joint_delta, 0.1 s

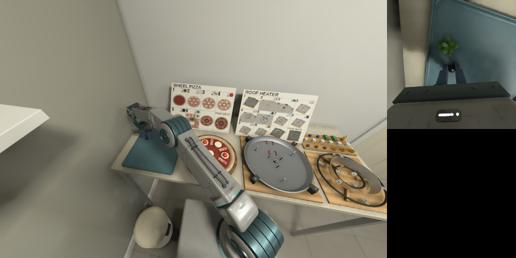R joints -46 66 13 45 -13 70 39, 505 540 16, -1 -1 -100, 29 -96 1, 17. Torso joints 541. Base. Head 8 46. Camera 3 161 673, 68 9 -72, 13 -99 0

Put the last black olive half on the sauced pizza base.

R500488501501502511500499 B500500500
